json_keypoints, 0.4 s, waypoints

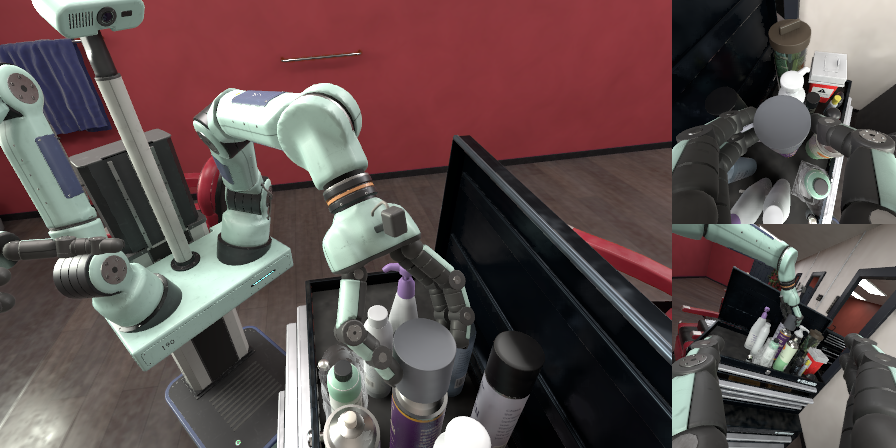R 396 -265 1387, 80 60 -7, 57 -71 41, 152, tips 0 -92 177, 15 90 178, -15 90 178. L 811 -35 1328, 66 -19 -73, -29 -96 -1, 62, tips 0 42 176, 15 -42 178, -15 -43 178. Camera 926 -263 1682, -58 57 -58, 73 68 -7
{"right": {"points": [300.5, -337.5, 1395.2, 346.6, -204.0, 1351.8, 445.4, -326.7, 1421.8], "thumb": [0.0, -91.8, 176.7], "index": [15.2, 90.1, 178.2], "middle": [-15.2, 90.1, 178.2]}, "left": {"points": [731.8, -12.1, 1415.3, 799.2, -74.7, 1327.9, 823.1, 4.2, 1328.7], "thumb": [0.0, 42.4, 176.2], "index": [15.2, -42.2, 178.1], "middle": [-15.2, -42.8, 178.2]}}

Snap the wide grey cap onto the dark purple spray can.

{"right": {"points": [300.1, -337.5, 1395.5, 346.1, -204.0, 1352.1, 445.0, -326.5, 1422.1]}, "left": {"points": [732.9, -12.1, 1387.9, 802.9, -67.8, 1301.1, 822.5, -3.3, 1301.7], "thumb": [0.0, 30.2, 174.2], "index": [15.2, -32.4, 176.9], "middle": [-15.2, -33.0, 177.0]}}
